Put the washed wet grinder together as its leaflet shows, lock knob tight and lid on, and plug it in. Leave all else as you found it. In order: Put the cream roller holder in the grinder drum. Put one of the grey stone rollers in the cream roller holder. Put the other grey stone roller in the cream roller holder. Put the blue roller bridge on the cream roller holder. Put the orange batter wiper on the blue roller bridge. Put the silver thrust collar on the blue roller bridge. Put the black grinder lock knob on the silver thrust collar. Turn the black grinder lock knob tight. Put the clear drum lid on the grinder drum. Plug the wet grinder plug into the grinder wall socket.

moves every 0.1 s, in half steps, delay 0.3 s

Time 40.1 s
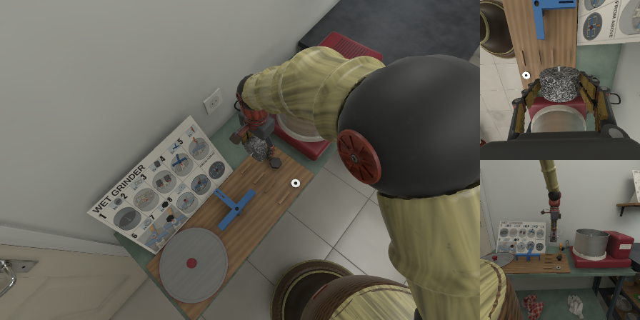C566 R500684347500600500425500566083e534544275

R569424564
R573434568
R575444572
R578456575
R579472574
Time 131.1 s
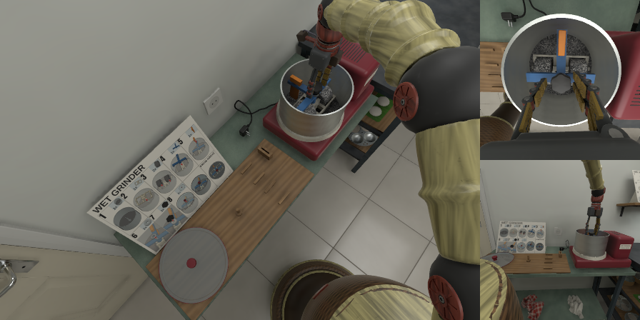C566 R550677395500600500561500580060e558566298

R499466496
R499446496
R497436492
R482434471
R464444445
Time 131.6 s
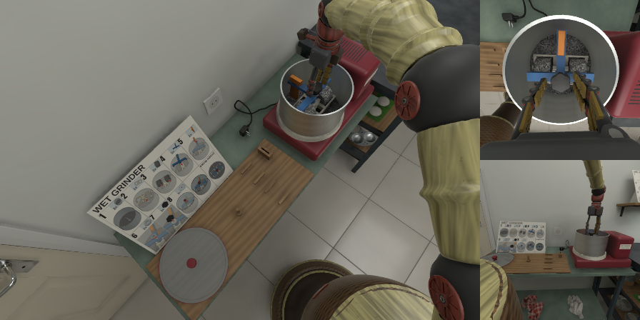C566 R550674395500600500561500579060e559565297

R443464420
R434486407
R431506399
R432512401
R433518403
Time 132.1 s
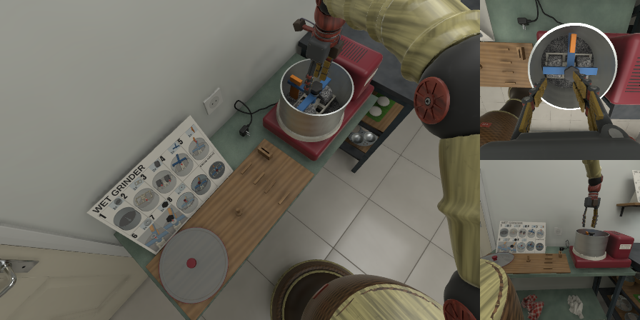C566 R543661387500600501561499579060e556553288

R435520404
R433524403
R432524404
R433526403499496506500
R435528404501490512500
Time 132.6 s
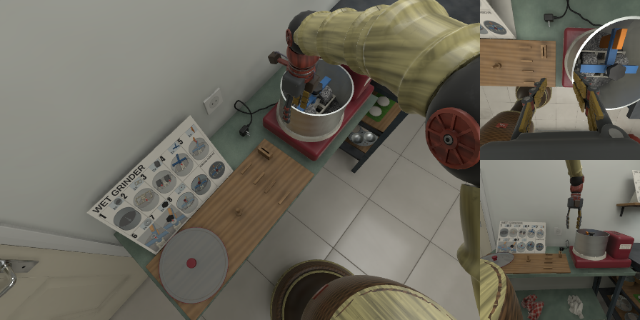C566 R526666363500600501561499579060e549542274

R436530406503486518500
R434530407505482521500
R434530407505480521500
R434532407505480521500
R434534407505480521500
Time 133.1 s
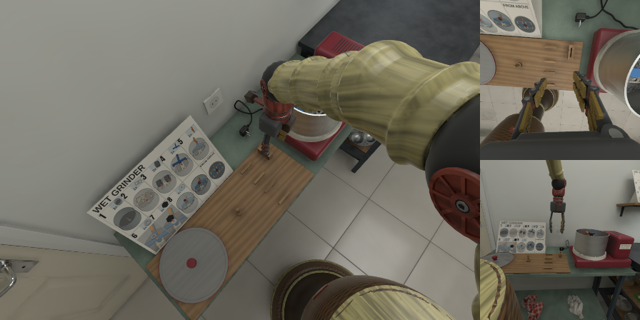C566 R509673339494600502556502583060e544537262

R434536407505480521500
R435534409505480521500
R435536409506482523500
R438536409506482523500
R438538409506480523500
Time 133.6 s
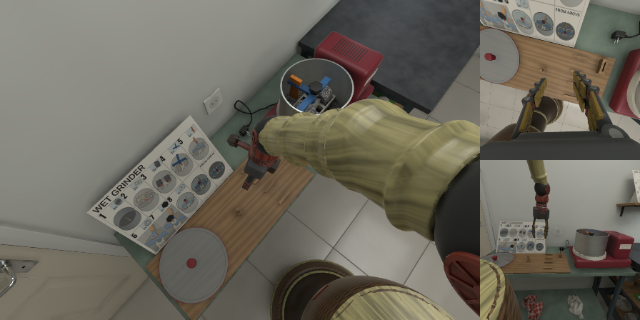C566 R491682316477597505541505591060e541535253

R436536410506480523500
R436538410506480523500
R435540411506480523500
R435542411505480524500
R436542410503480522500
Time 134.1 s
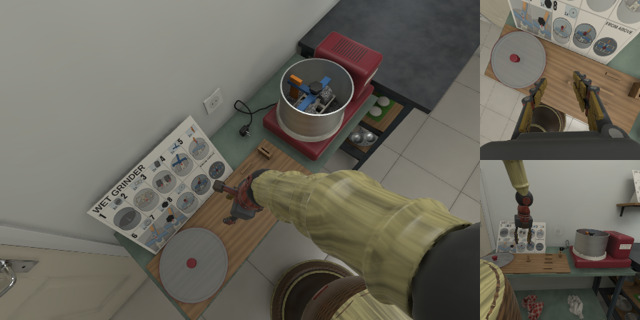C566 R475693293460592505524505597060e538542242

R439542413506480523500
R442542418506480523500
R448540427505482521500
R464532449503488515500
R478524472503492510500
